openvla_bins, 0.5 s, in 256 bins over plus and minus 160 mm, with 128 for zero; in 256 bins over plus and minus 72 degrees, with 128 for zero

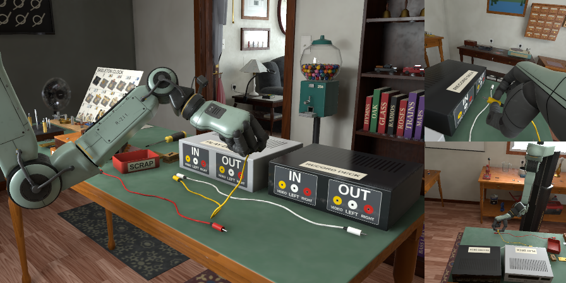R 97 27 900, 50 75 43, 68 -3 -73, 0, tips 23 43 128, 25 67 131, 8 54 75, -14 52 68. Base. Camera 405, -1 -97 -26

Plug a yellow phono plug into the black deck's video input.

153 199 149 118 130 147 0 128 128 128 128 128 128 128 128 128 128 128 128 128 128 128
